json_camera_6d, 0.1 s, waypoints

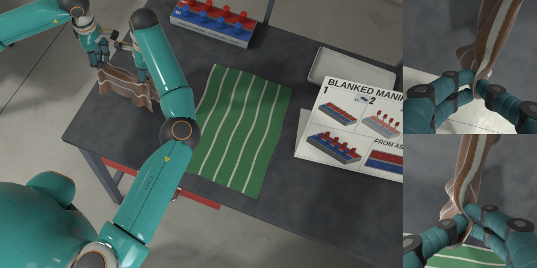R -172 -181 1107, -14 39 91, 12 -91 40, 0, tips 0 -10 144, 12 2 146, -12 4 145. L -305 -229 1127, 5 42 90, -13 90 -42, 0, tips 0 14 145, 12 -2 147, -12 -2 145. Base. Camera 1119, 4 -43 -90
{"right": {"position": [-0.172, -0.181, 1.107], "rotation": [-0.983, -0.166, -0.081, 0.120, -0.907, 0.404], "gripper": 0.000, "thumb": [0.000, -0.010, 0.144], "index": [0.012, 0.002, 0.146], "middle": [-0.012, 0.004, 0.145]}, "left": {"position": [-0.305, -0.229, 1.127], "rotation": [0.991, 0.094, -0.100, -0.127, 0.900, -0.416], "gripper": 0.000, "thumb": [0.000, 0.014, 0.145], "index": [0.012, -0.002, 0.147], "middle": [-0.012, -0.002, 0.145]}, "base": [0.000, 0.000, 0.000]}

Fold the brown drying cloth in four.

{"right": {"position": [-0.173, -0.174, 1.120], "rotation": [-0.983, -0.163, -0.082, 0.117, -0.907, 0.404], "gripper": 0.000, "thumb": [0.000, 0.015, 0.129], "index": [0.012, -0.020, 0.133], "middle": [-0.012, -0.015, 0.134]}, "left": {"position": [-0.306, -0.223, 1.140], "rotation": [0.992, 0.087, -0.095, -0.119, 0.901, -0.417], "gripper": 0.000, "thumb": [0.000, -0.014, 0.130], "index": [0.012, 0.021, 0.133], "middle": [-0.012, 0.018, 0.134]}, "base": [0.000, 0.000, 0.000]}
